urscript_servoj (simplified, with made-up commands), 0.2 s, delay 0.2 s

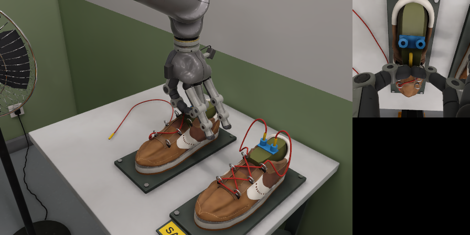R joints -6 38 -34 83 2 74 56, 661 -187 126, 4 -2 -100, -32 -95 1, 0, tips 0 -12 158, 30 112 167, 0 7 160, -30 112 167. Torso joints 684. Camera 36 -491 551, 74 40 -54, 48 -87 3
servoj([-0.0962, 0.6664, -0.5921, 1.4526, 0.0340, 1.2901, 0.9720])
rq_move(255)
set_thumb([0.000, -0.012, 0.158])
set_index([0.030, 0.112, 0.167])
set_middle([0.000, 0.007, 0.160])
set_ring([-0.030, 0.112, 0.167])
set_torso([0.684])

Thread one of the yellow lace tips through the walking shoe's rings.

servoj([-0.1850, 0.6268, -0.6067, 1.5224, -0.0771, 1.2804, 0.9445])
set_thumb([0.000, -0.007, 0.155])
set_index([0.030, 0.101, 0.173])
set_middle([0.000, -0.002, 0.155])
set_ring([-0.030, 0.102, 0.173])
